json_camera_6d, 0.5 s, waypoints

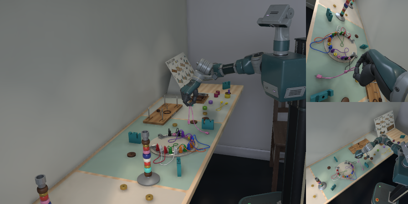R 193 22 1629, 1 93 37, -84 21 -50, 0, tips 18 40 107, 19 50 109, 7 46 62, -10 44 56, -22 42 51. Base. Camera 699, -6 -95 -32
{"arm": {"position": [0.193, 0.022, 1.629], "rotation": [0.541, 0.311, -0.781, -0.841, 0.206, -0.501], "gripper": 0.000, "thumb": [0.018, 0.040, 0.107], "index": [0.019, 0.050, 0.109], "middle": [0.007, 0.046, 0.062], "ring": [-0.010, 0.044, 0.056], "little": [-0.022, 0.042, 0.051]}, "base": [0.000, 0.000, 0.000]}

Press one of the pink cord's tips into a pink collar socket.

{"arm": {"position": [0.184, 0.060, 1.682], "rotation": [0.255, 0.514, -0.819, -0.967, 0.125, -0.222], "gripper": 0.000, "thumb": [0.020, 0.054, 0.098], "index": [0.022, 0.036, 0.098], "middle": [0.007, 0.046, 0.063], "ring": [-0.010, 0.044, 0.056], "little": [-0.022, 0.042, 0.051]}, "base": [0.000, 0.000, 0.000]}
